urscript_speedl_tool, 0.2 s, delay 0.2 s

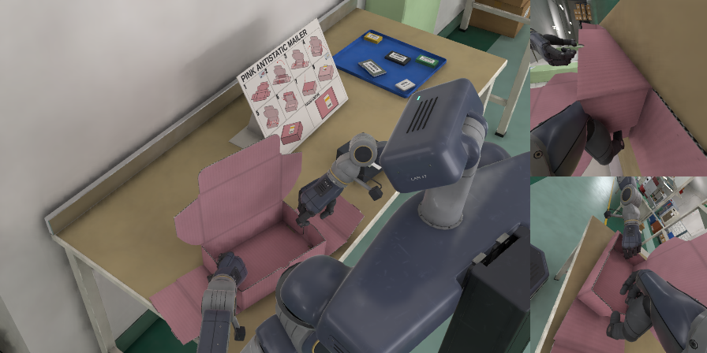R 132 1146 1021, -9 99 12, -85 -2 -53, 20, tips 17 22 107, 17 71 107, 6 43 75, -10 40 66, -22 39 59. L -110 1213 909, -53 61 58, -74 0 -67, 0, tips 14 -36 107, 19 -50 108, 7 -46 60, -10 -43 56, -22 -42 51. Base. Camera 1241, 0 69 72, 100 -1 0

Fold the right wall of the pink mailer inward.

speedl(in_tool([-0.071, -0.208, -0.096, -0.64, 0.29, -0.08]), a=5) # right
rq_move(201) # right
set_thumb([0.000, 0.000, 0.000]) # right
set_index([0.000, 0.000, 0.000]) # right
set_middle([0.000, 0.000, 0.000]) # right
set_ring([0.000, 0.000, 0.000]) # right
set_little([0.000, 0.000, 0.000]) # right
speedl(in_tool([0.000, 0.000, 0.000, 0.00, 0.00, 0.00]), a=5) # left
rq_move(255) # left
set_thumb([0.000, 0.000, 0.000]) # left
set_index([0.000, 0.000, 0.000]) # left
set_middle([0.000, 0.000, 0.000]) # left
set_ring([0.000, 0.000, 0.000]) # left
set_little([0.000, 0.000, 0.000]) # left
set_base([0.000, 0.000, 0.00])
